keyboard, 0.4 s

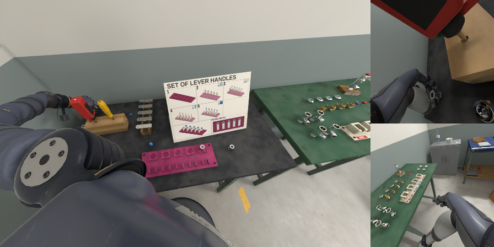R 827 331 37, -25 73 63, 97 17 18, 96, tips 15 -12 123, 21 106 124, 4 106 125, -13 107 122, -28 104 102. L -560 550 520, -22 94 26, -77 0 -63, 15, tips 15 -31 124, 24 -59 125, 7 -62 125, -10 -40 63, -21 -39 57. Base. Head 35 52. Camera 1458, 0 79 61, 100 0 0

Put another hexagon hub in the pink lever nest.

L> d1 r23 x14 middle -1 1 -1 ring 0 0 -4 little 0 0 -2
